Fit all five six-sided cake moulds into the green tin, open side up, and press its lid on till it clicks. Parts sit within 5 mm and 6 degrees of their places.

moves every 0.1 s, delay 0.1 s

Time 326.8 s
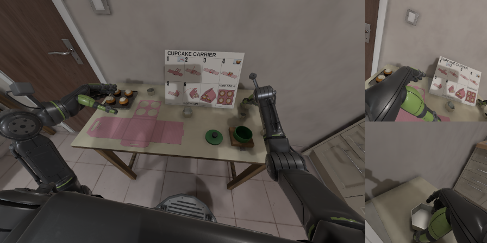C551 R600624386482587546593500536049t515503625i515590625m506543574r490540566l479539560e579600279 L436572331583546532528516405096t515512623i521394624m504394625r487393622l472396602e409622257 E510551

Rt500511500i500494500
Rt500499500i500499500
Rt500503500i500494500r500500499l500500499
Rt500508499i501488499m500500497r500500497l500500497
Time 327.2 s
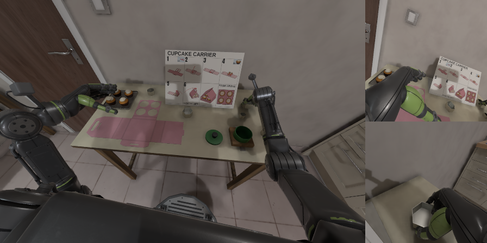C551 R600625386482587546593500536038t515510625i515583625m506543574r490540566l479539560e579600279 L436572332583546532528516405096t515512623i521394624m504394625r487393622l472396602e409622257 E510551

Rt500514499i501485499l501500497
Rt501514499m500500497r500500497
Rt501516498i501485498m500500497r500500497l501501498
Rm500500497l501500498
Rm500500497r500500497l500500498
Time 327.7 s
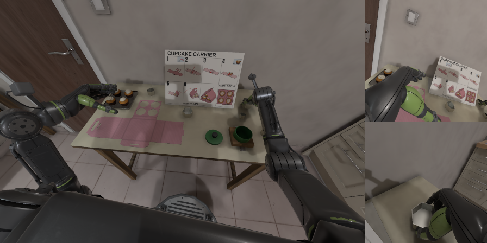C551 R600625386482587546593500536036t515510624i515580625m506544570r490540563l479540557e579600279 L436572332583546532528516405096t515512623i521394624m504394625r487393622l472396602e409622257 E510551

Rt501515499m500500497r500500497l500500498
hold
Rm500500497r500501497l500501498
R500497499
R500488499500499500500m500500497l500501498
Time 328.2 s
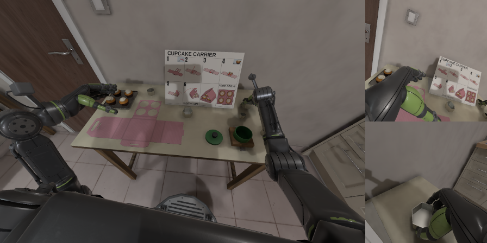C551 R600625386482587546593500536037t515510624i515580625m506544566r491540559l479540554e579600279 L436572332583546532528516405096t515512623i521394624m504394625r487393622l472396602e409622257 E510551

R501476499500497500500m500501498r499501498l500501498
R501464497500493500500
R500457492500488500500e517490499
R497462479500485500500r500502499
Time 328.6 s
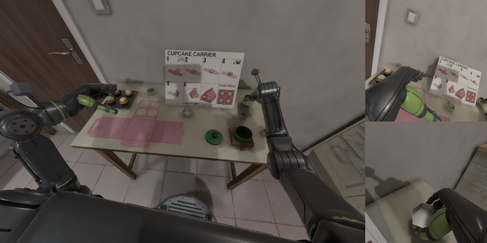C551 R600616385480587545592500540037t515510624i515580625m506544563r490542556l478542551e581598280 L436572331583546532528516405096t515512623i521394624m504394625r487393622l472396602e409622257 E510551

R493474465500484500500
R490487456500485501500
R489494452500485501500
R489499450499484500500
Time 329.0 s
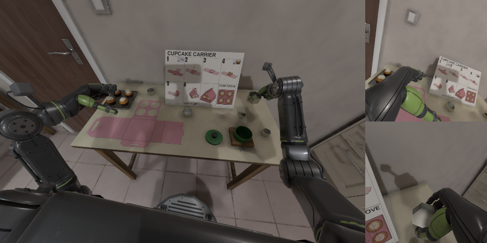C551 R597604373471587540581500559037t515510624i515580625m506545563r490543555l478542551e589601271 L436572331583546532528516405096t515512623i521394624m504394625r487393622l472396602e409622257 E510551

R489500449499484500500
R489500450499485501500
R489501453500486501500
R491503462500490501500
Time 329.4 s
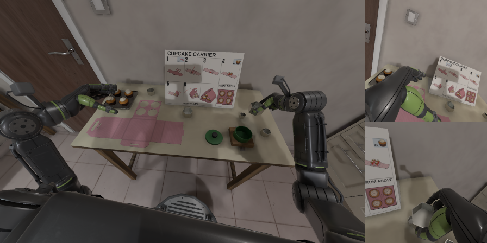C551 R591604351463587532565500576037t515510624i515580625m506545563r490543555l478542551e596609256 L436572332583546532528516405096t515512623i521394624m504394625r487393622l472396602e409622257 E510551

R494504472499495501500
R497503485499498500500
hold
hold
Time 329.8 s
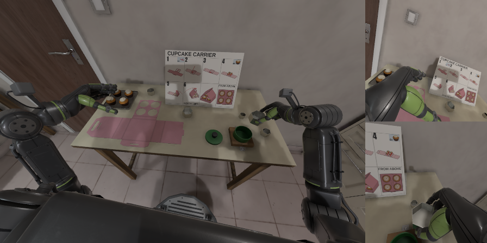C551 R588606339460587528558500582037t515510624i515580625m506545563r490543555l478542551e599612246 L436572332583546532528516405096t515512623i521394624m504394625r487393622l472396602e409622257 E510551

hold
R500499499
R499499498
R492500492
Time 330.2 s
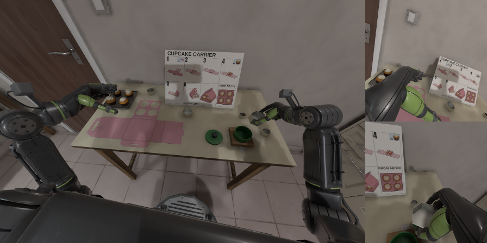C551 R588606339460588527557500582037t515510624i515580625m506545563r490543555l478542551e599612246 L436572332583546532528516405096t515512623i521394624m504394625r487393622l472396602e409622257 E510551

R483501486e498506489
R474503479501501501500e495509485
R470505475
R473508478
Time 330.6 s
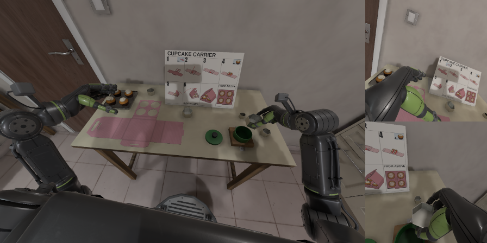C551 R579607333460587529558500581037t515510624i515580625m506545563r490543555l478542551e596615240 L436572332583546532528516405096t515512623i521394624m504394625r487393622l472396602e409622257 E510551

R481508485
R490505492
hold
hold
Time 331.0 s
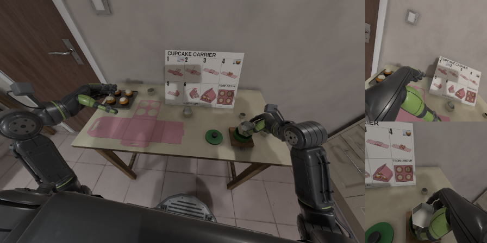C551 R572610328460587529558500581037t515510624i515580625m506545563r490543555l478542551e594618237 L436572332583546532528516405096t515512623i521394624m504394625r487393622l472396602e409622258 E510551

hold
hold
R501502500
R501504499500499499500
R500507499
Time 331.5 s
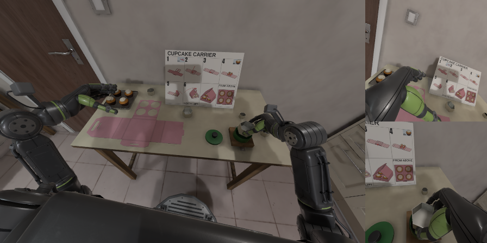C551 R572610327460587529558500581037t515510624i515580625m506545563r490543555l478542551e594618236 L436572332583546532528516405096t515512623i521394624m504394625r487393622l472396602e409622257 E510551

R500508499
R500508500
R500507500
R500505500t500516498
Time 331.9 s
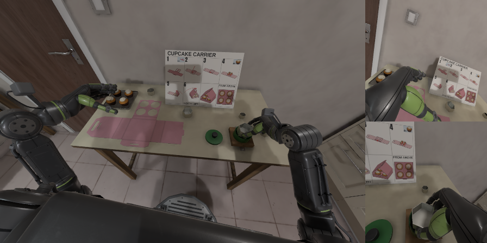C551 R572614327460587528557500582037t515510624i515580625m506545563r490543555l478542551e594619234 L436572332583546532528516405096t515512623i521394624m504394625r487393622l472396602e409622257 E510551

R501503499
hold
hold
R500499500
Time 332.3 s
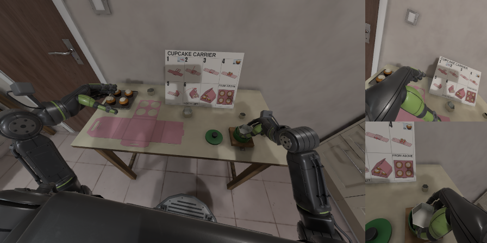C551 R573616327460587528557500582037t515511624i515580625m506545563r490543555l478542551e593619233 L436572332583546532528516405096t515512623i521394624m504394625r487393622l472396602e409622257 E510551

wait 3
R500500499t500508500i501492500
Rt501500500i500499500
R500500500t500498500i500502500
Rt500496500i500504500
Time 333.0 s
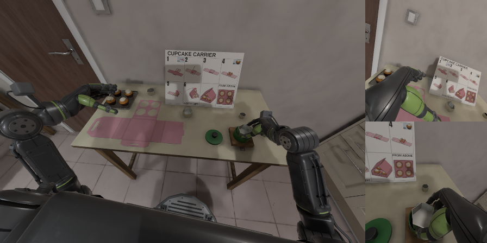C551 R572616327460587528557500582039t515509624i515581625m506545563r490543555l478542551e593619233 L436572332583546532528516405096t515512623i521394624m504394625r487393622l472396602e409622257 E510551

Rt500496500i500504500
hold
Rt500499500i500502500m500499505r500498504l500498504
Rt500501500m500498507l500499503
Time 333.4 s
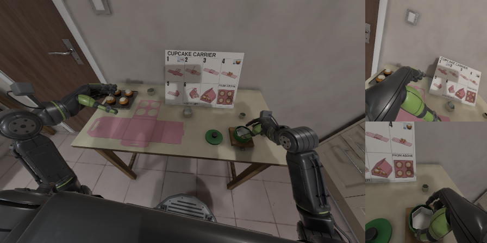C551 R572616327460587528557500582044t515505624i515585625m506545563r490543556l478542551e593619233 L436572332583546532528516405096t515512623i521394624m504394625r487393622l472396602e409622257 E510551

R500498500t500498500i500504500m500499509r500498507l501498506
R496492506m500500506r500500504
R490485515500498500500m500501504r500500502l500500503
R482484527500493500500r500500502l500500502
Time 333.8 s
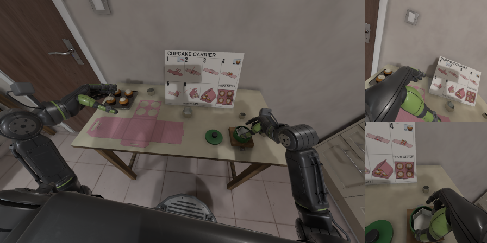C551 R571614329460587528557500582047t515504624i515589625m506543572r490541562l479539557e593619235 L436572332583546533528516405096t515512623i521394624m504394625r487393622l472396602e409622258 E510551

R475487537499488500500l500500502
R471492542500485500500m500500501r500500502
R468496543500485500500r500500502
R466499542500485499500
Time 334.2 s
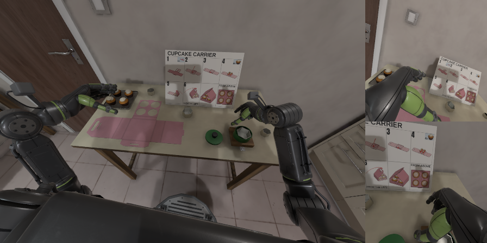C551 R560610345456588520542501591048t515504624i515589625m506544574r490541564l478539559e590615252 L436572332583546533528516405096t515512623i521394624m504394625r487393622l472396602e409622257 E510551

R465499541501485499500r500499501
R463499538501485500500r500499501
R460499535501485500500
R455499526501485500500
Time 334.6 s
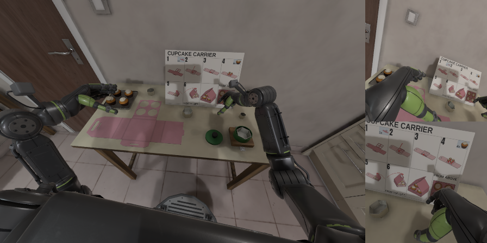C551 R545610362454588509520501598048t515504624i515589625m506544574r490540566l478539559e583608269 L436572332583546533528516405096t515512623i521394624m504394625r487393622l472396602e409622257 E510551

R451499516501485500500e486482524
R449500504501485500500e498481518
R453502495501487500500e502483514
R462506492500491500500e497492508
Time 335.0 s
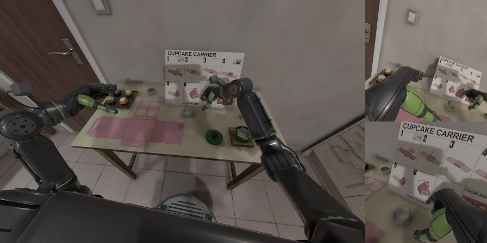C551 R524610368454589499498500600048t515504624i515589625m506544574r490540566l479539559e577600280 L436572332583546532528516405096t515512623i521394624m504394625r487393622l472396602e409621257 E510551

R472507493500496501500
R485505496
hold
hold
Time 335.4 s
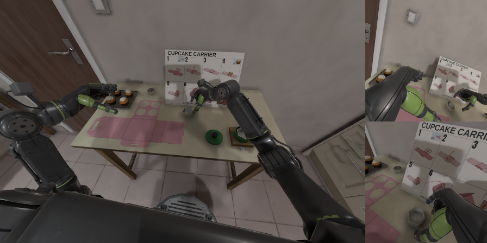C551 R514612366454589496492500600048t515504624i515589625m506544574r490540566l479539559e575599282 L436572332583546532528516405096t515512623i521394624m504394625r487393622l472396602e409621257 E510551

hold
hold
R496504502
R492511505t500505500i500495500m500500499r500500499
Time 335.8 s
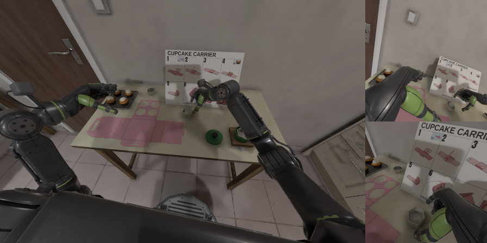C551 R514612366453588496492500600048t515504624i515589625m506544574r490540566l479539559e575599282 L436571332583546532528516405096t515512623i521394624m504394625r487393622l472396602e409621257 E510551

R489518504t500503500i500497500m501500500r499500500
R489522502t500506500i500495500m500500499
R492520500t500501500i500501500m500500501
R496515499t500505500i500495500
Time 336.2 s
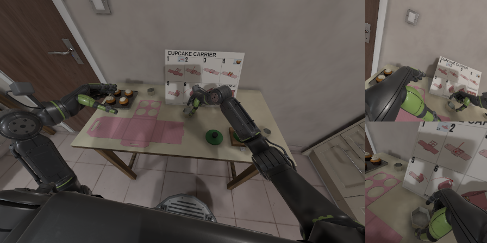C551 R509621368453588496492501600041t515508624i515585625m506544574r490540566l478539559e571601282 L436572332583546532528516405096t515512623i521394624m504394625r487393622l472396602e409621257 E510551

R499508499t500511500i500488500r501500500
R500503499t500511500
Rt500502500i500498500m500500499
Rt501506499i501495499m500500498r500501498l501500499
